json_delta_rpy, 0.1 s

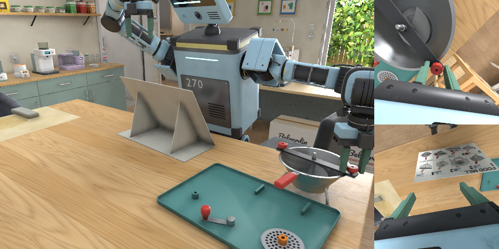R 333 -152 442, 0 0 -100, 0 100 0, 110. L 355 660 123, 0 0 -100, -49 87 1, 35. Base. Camera 1164 715 498, -75 -57 -35, -60 80 0

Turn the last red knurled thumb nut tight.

{"left": {"position": {"x": -0.1, "y": 0.0, "z": 0.5}, "rotation": {"roll": 0.2, "pitch": -0.2, "yaw": 11.3}}}
